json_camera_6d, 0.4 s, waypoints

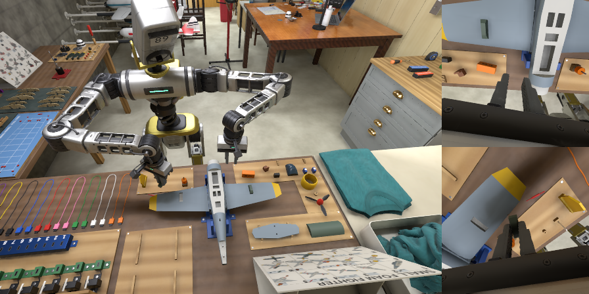R -241 139 868, 0 69 72, -89 -33 31, 13. L 43 56 876, 0 69 73, -100 -4 4, 24. Base. Camera 851, 0 -69 -72
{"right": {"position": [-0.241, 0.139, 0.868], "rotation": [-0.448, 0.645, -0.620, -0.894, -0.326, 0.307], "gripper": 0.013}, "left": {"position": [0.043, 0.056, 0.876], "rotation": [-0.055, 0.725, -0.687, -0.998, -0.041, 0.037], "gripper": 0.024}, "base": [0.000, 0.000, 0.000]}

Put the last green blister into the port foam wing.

{"right": {"position": [-0.202, 0.161, 0.848], "rotation": [-0.017, 0.719, -0.695, -1.000, -0.013, 0.010], "gripper": 0.000}, "left": {"position": [0.043, 0.056, 0.876], "rotation": [-0.055, 0.725, -0.687, -0.998, -0.041, 0.037], "gripper": 0.024}, "base": [0.000, 0.000, 0.000]}
